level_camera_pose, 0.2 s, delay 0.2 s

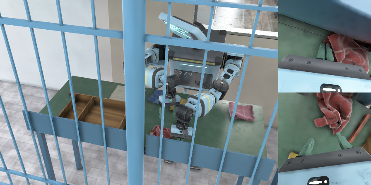R 167 1073 1296, -6 98 -20, -94 -12 -32, 75. L 217 1155 1122, -8 96 -28, -98 -3 20, 3. Base. Camera 1170, 0 58 82, 100 0 0
R542768574494598480406488468075 L554789531492596472402497520003 B500500500

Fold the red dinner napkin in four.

L554789531491596472402497520000
